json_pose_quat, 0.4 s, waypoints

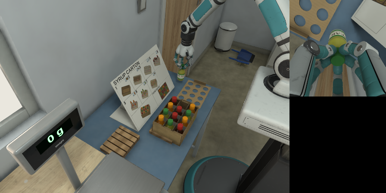R 553 -213 140, 0 0 -100, 93 -36 0, 19, tips 0 -17 145, 16 -5 146, 11 14 146, -11 15 146, -17 -5 146. Base. Camera 201 803 870, 38 -62 -69, -85 -53 1
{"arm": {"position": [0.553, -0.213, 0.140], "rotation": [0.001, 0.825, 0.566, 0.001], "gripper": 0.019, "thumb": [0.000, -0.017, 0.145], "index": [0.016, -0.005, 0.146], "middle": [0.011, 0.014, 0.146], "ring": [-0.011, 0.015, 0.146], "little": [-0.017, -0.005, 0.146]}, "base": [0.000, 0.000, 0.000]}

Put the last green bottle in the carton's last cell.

{"arm": {"position": [0.510, -0.125, 0.176], "rotation": [-0.001, 0.768, 0.641, -0.001], "gripper": 0.005, "thumb": [0.000, 0.002, 0.133], "index": [-0.013, 0.004, 0.124], "middle": [-0.008, -0.011, 0.124], "ring": [0.008, -0.011, 0.124], "little": [0.012, 0.004, 0.124]}}
